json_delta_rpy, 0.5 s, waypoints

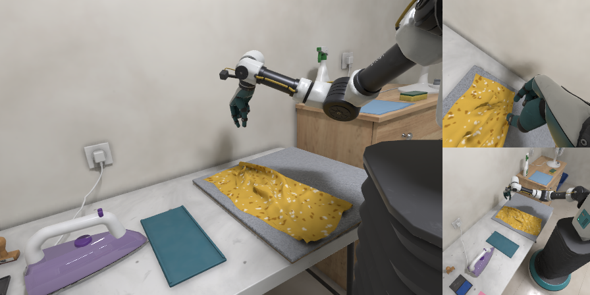R 481 -552 239, -12 19 -97, 69 -69 -22, 15, tips 15 25 124, 15 68 125, 7 44 74, -10 40 66, -22 39 59. Camera 255 386 491, 30 -90 -33, -95 -28 -9

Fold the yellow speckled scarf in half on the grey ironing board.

{"arm": {"position": {"x": -0.6, "y": 0.3, "z": -122.8}, "rotation": {"roll": 0.0, "pitch": 0.1, "yaw": 0.0}, "grip": 0.15, "thumb": {"thumb_x": 0.1, "thumb_y": -0.2, "thumb_z": 0.0}, "index": {"index_x": -0.2, "index_y": 0.3, "index_z": 0.0}, "middle": {"middle_x": -0.1, "middle_y": -0.1, "middle_z": 0.0}, "ring": {"ring_x": 0.0, "ring_y": 0.0, "ring_z": -0.2}, "little": {"little_x": 0.2, "little_y": 0.0, "little_z": 0.0}}}
